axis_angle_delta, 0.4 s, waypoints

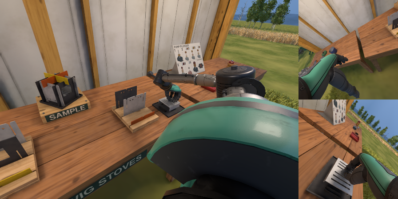R 315 -769 65, -2 -15 -99, -32 -93 15, 0, tips 15 40 124, 21 53 126, 4 53 125, -13 47 122, -28 49 109. L 360 444 341, 0 0 -100, -100 -1 0, 96, tips 15 12 123, 21 -106 124, 4 -106 125, -13 -107 122, -28 -104 102. Base. Head -59 30. Camera 86 -78 506, 40 -74 -54, -85 -52 8

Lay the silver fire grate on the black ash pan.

right position: 0.0 0.0 -1.5; rotation: 0.58 -0.43 -0.69 0.1; thumb: 0.2 1.6 -0.7; index: -0.1 -1.1 -0.4; middle: 0.0 -0.5 -0.3; ring: 0.0 0.1 0.0; little: 0.0 0.0 0.0
left position: 0.0 0.0 0.0; rotation: 0.07 -0.18 -0.98 0.5
base: 0.0 0.0 0.0
